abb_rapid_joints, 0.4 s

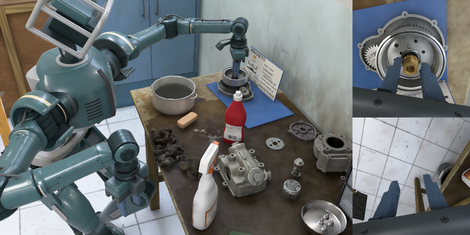R joints 110 70 -93 115 -77 101 -119, 388 -315 178, 1 0 -100, 25 97 0, 40. L joints 81 79 -73 73 86 -96 19, 425 581 97, 1 -1 -100, -43 90 -1, 31. Torso joints 258. Base. Camera 762 -902 1001, -30 73 -61, 92 38 0
T_ROB_R: MoveAbsJ [110.1,69.7,-92.8,114.7,-77.3,101.2,-119.2], vmax, fine, tool0;
T_ROB_R: g_MoveTo 39.7;
T_ROB_L: MoveAbsJ [80.8,78.5,-73.4,72.6,86.3,-96.4,18.9], vmax, fine, tool0;
T_ROB_L: g_MoveTo 30.8;
Set_torso [258.2];
Set_base [0.0,0.0,0.0];

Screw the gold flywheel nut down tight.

T_ROB_R: MoveAbsJ [110.0,69.7,-92.8,114.7,-77.4,101.1,-119.2], vmax, fine, tool0;
T_ROB_L: MoveAbsJ [80.8,78.6,-73.6,72.9,86.3,-96.1,70.6], vmax, fine, tool0;
Set_torso [259.4];
Set_base [-0.1,0.1,0.0];
